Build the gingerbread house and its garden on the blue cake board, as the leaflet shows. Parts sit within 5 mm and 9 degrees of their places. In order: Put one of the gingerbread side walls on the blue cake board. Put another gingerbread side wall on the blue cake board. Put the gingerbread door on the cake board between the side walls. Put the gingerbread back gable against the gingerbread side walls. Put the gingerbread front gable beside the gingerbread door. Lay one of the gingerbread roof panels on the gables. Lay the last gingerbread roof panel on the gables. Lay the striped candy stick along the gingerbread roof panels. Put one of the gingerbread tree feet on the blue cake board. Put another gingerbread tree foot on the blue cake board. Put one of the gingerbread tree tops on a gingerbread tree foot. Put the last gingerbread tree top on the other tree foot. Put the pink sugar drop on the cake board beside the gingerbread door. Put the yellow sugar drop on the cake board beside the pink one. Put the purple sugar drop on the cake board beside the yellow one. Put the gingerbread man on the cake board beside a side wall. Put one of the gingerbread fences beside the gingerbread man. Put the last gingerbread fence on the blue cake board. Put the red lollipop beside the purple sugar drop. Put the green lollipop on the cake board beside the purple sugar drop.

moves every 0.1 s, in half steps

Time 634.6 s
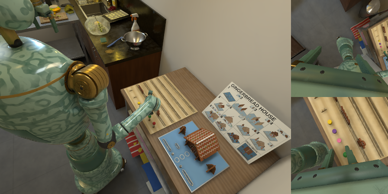C551 R510714393491592539597500522036e460674325 L367610456500600500596500472110e297562436

R491562528e484508530
R495554524e488504523
R495544517e491504518
R498528509
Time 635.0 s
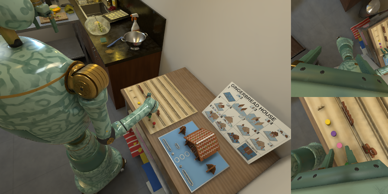C551 R508726399491592539597500523036e458676331 L367610456500600500596500472110e297562436

R501512504
hold
hold
hold
R498516502500500500497
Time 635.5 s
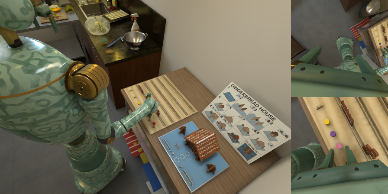C551 R509727399491591539597500522036e458676331 L367610456500600500596500472110e297562436

R497532507500500498496
R498532509
R498522509500500500497
R497512505
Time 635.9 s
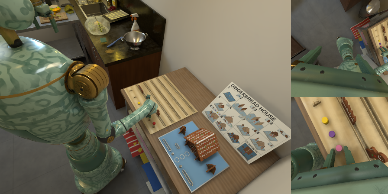C551 R508733401491592539597499523029e458676333 L367610456500600500596500472110e297562436

hold
hold
R500498500500500500497
hold
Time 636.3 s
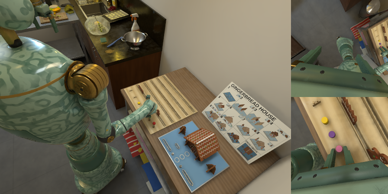C551 R508734401491592539597500522026e458676333 L367610456500600500596500472110e297562436

R500500500500500500497
hold
R500500498500500500497
hold
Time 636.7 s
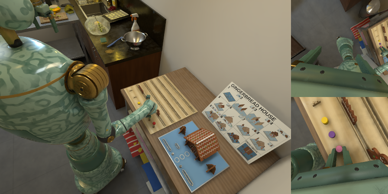C551 R508734401491592539597500522020e458676333 L367610456500600500596500472110e297562436

R500498500500500500497
hold
hold
hold
R502484500
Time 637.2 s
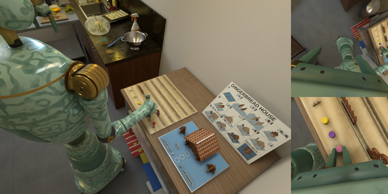C551 R508733401491592539597500523019e458676333 L367610456500600500596500472110e297562436

R502466500
R502442498e497500496
R503424493500504500500e499500496
R516416480500510500500e508498488
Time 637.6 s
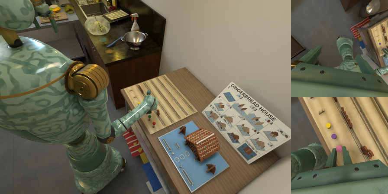C551 R509720400493592540598499520019e457676332 L367610456500600500596500472110e297562436

R534422465500518500500e515494481
R552450445500528500500e514494477
R564478432500536502500e507494474
R567502427500540502500e502494477
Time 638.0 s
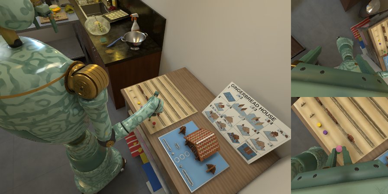C551 R520711388501591540600499499019e460675328 L367610456500600500596500472110e297562436

R569512427500540500500e500494482
R571518425500540500500e501496485
R570518423500540500500e506498489
R570516423500540498500
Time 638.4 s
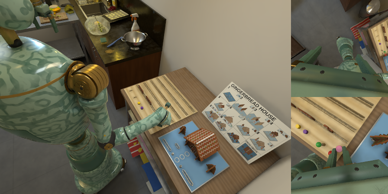C551 R534715372512591539595500470019e461674324 L367610456500600500596500472110e297562436

R570516423500540498500
R568518423500540498500
R568518423498540498500e520496500
R570516423498542500500e525498503
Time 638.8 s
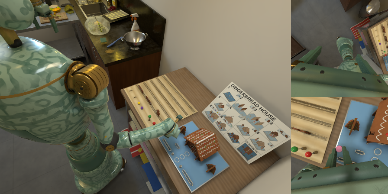C551 R548718355523591533583499444019e464673323 L367610456500600500596500472110e297562436

R570516423500542500500e529496502
R568518423500540498500
R568518423500540498500
R568516421498540498500
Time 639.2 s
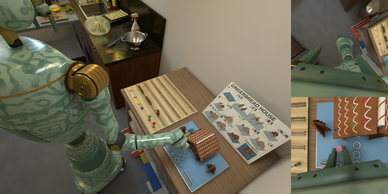C551 R563722339532591526563500422019e472672322 L367610456500600500596500472110e297562436

R563516426498538498500
R548524444498528498500
R530528465500518498500
R513520485
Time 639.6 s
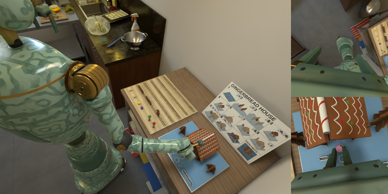C551 R571727328536591519548500412019e479669322 L367610456500600500596500472110e297562436

R503510495498504500500
hold
R500502500
hold
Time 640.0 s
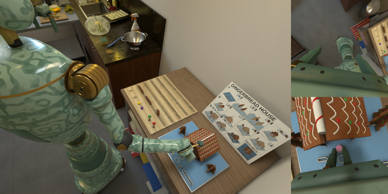C551 R571728328536591518547499412019e480669322 L367610456500600500596500472110e297562436

hold
hold
R498508500
R496516499
R496520499
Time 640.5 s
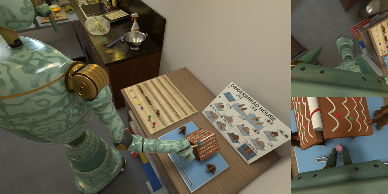C551 R571730328536591518547499412019e480669322 L367610456500600500596500472110e297562436

R498516498
R500512500
R500506500
hold
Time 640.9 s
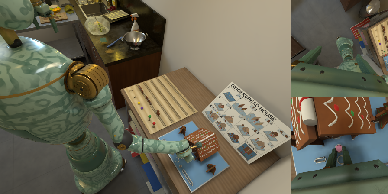C551 R571732328537591518547499412019e480669323 L367610456500600500596500472110e297562436

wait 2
R500504500500498502509
hold
R500502500
hold
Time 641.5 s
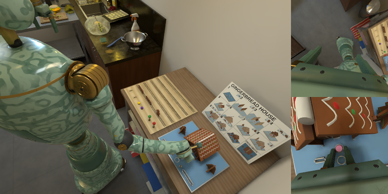C551 R571733328536592519548499412028e480669323 L367610456500600500596500472110e297562436

R495488497
R491470494e484504499
R485450495
R484432501500498500500
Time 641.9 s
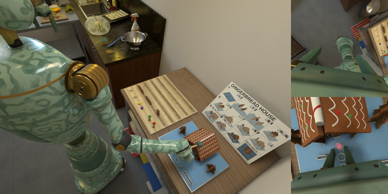C551 R569727327536591519548499412028e478670322 L367610456500600500596500472110e297562436

R478430521498490500508
R462446546496478503500
R450468567495468503500
R442486577495464503500
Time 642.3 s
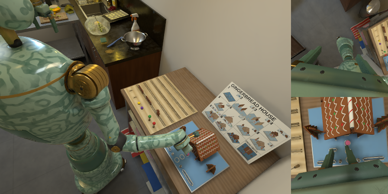C551 R562715335533592520559497419036e472671321 L367610456500600500596500472110e297562436

R438494580495462503500e470512514
R438498580495462503500
R438498580495462503500
R438498580493462504500
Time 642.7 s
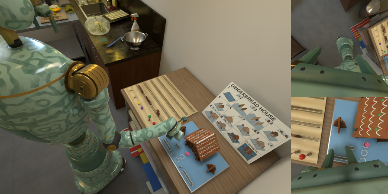C551 R550714352525594524579495438036e466673323 L367610456500600500596500472110e297562436

R438500580493462504500
R438498580495462503500e485506519
R438498578495462503500e488508523
R438498578495462503500
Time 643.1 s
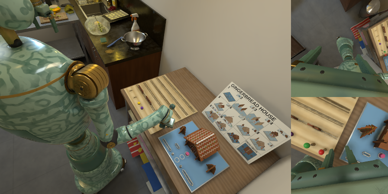C551 R539714367518595524591493459036e463674327 L367610456500600500596500472110e297562436

R440498577495462503500
R440498577495464503500
R440498575493464504500
R440498575493464504500e499506537
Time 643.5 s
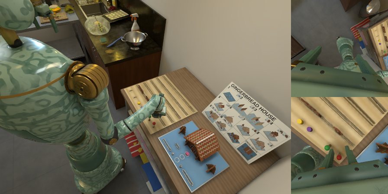C551 R525714385509597523599494488036e463676332 L367610456500600500596500472110e297562436

R440496575495462503500e500506543
R440496575495462503500e500504543
R441498573492464502500e503504546
R441498573492464502500
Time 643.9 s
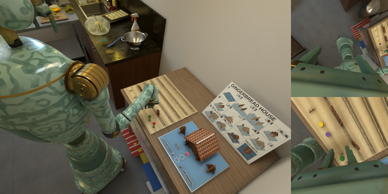C551 R512713402501598519599496516036e463677341 L367610456500600500596500472110e297562436

R441500573495464503500
R443508573495464503500
R450526565495470503500
R460546553496478501500
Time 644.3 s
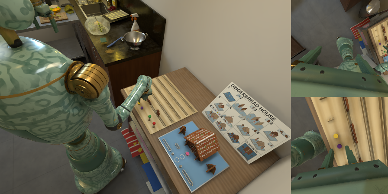C551 R500716417495599513591499540036e464677351 L367610456500600500596500472110e297562436

R473554536498486500500
R485554519500492500500
R494540509
R498520502
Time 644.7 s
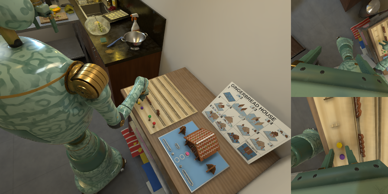C551 R496726423494599512588500547036e467676352 L367610456500600500596500472110e297562436

R500506500
hold
R500500500
hold
hold
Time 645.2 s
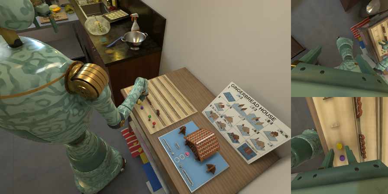C551 R496727423494599512588499547036e467676352 L367610456500600500596500472110e297562436

R498516502500500502497
R497530505
R499530504500500500497
R498522502
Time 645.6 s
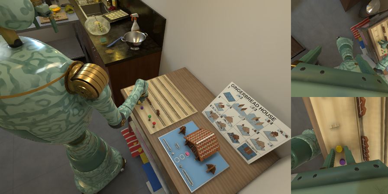C551 R496733424494599512588500547030e468676353 L367610456500600500596500472110e297562436

R498512500
hold
hold
R500500500500502500497
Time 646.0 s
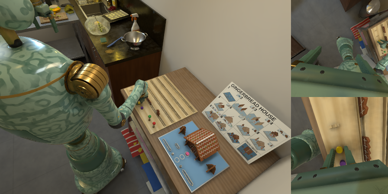C551 R496734424494599512588500547027e468676352 L367610456500600500596500472110e297562436

R500500500500502500496
hold
R500498500500500500497
hold
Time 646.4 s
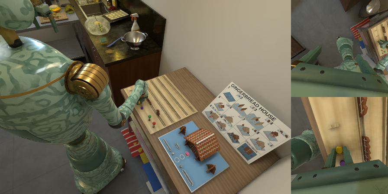C551 R496734424494599512589500546023e468676353 L367610456500600500596500472110e297562436

R500500500500500500497
hold
R500500498500500500497
hold
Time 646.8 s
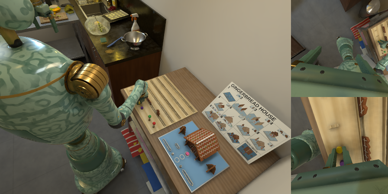C551 R496734424494599512589500546019e468676353 L367610456500600500596500472110e297562436

hold
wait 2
R500484500
R500466500
R502446498
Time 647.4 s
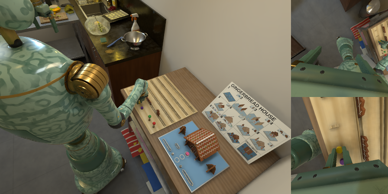C551 R496730424494599512589500546019e467676353 L367610456500600500596500472110e297562436

R506430491500504500500
R519424474500512500500e478502504
R532430455500520502500
R544452436498528502500
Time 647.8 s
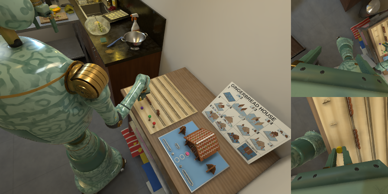C551 R499716419495599513592500539019e463676353 L367610456500600500596500472110e297562436

R554474424498536500500
R559490417498538500500
R559498417500538500500
R559502417500538500500
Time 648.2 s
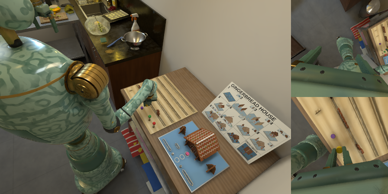C551 R511712402498599514599501513019e462677345 L367610456500600500596500472110e297562436

R559502417498538498500
R559502417498538498500e504498471
R557502417500538500500e505498475
R557502415500538500500e509496474
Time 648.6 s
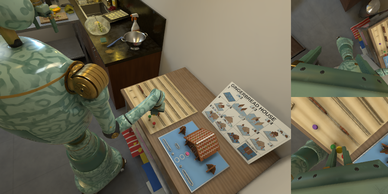C551 R523713384502599514599500485019e463676338 L367610456500600500596500472110e297562436

R559500417498536498500
R559500417498536498500
R557502417500538500500
R557502417500538500500
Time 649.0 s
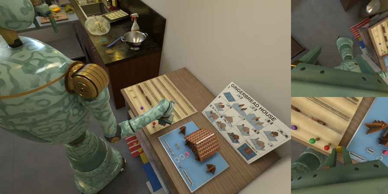C551 R535713366505599513591500459019e467675333 L367610456500600500596500472110e297562436

R557502417498538498500
R558500415498538498500
R559500417500538498500
R557500417500536500500e532488487
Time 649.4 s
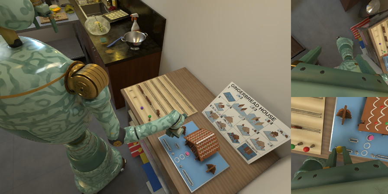C551 R547713348509599510576500435019e473673328 L367610456500600500596500472110e297562436

R557502415498536500500
R557508417498536498500
R554518422498536498500
R542538436500530498500
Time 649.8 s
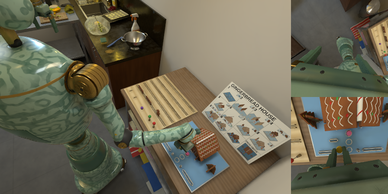C551 R559715330511599507556500417019e481669324 L367610456500600500596500472110e297562436

R531556453500520498500
R517560472498512498500
R508550488
R502532498
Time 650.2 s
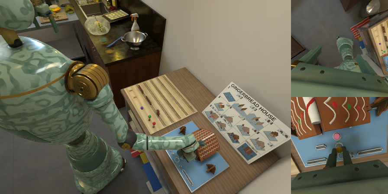C551 R563727323512599506547500412019e485667323 L367610456500600500596500472110e297562436

R500514500
hold
hold
R498500500
hold
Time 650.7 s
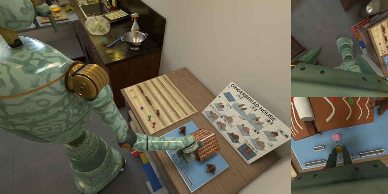C551 R563729323512599505547499412019e485667323 L367610456500600500596500472110e297562436

hold
hold
R500506502
R500514502
R500516502502502500500
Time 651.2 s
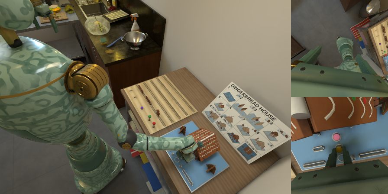C551 R563731324512599505547499412019e485667323 L367610456500600500596500472110e297562436

R500514502
R498510502
R500504500
hold
R500504500
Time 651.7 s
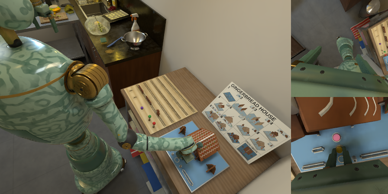C551 R563732324513599506547500412019e485667323 L367610456500600500596500472110e297562436

hold
hold
R500504500500500502509
hold
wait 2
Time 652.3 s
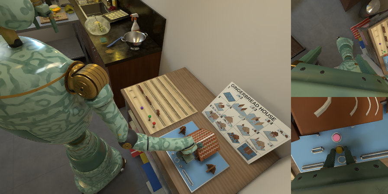C551 R563733324512599506547500412028e485667323 L367610456500600500596500472110e297562436

R498486498
R495466497
R494444499500498500500
R491424506500496500500
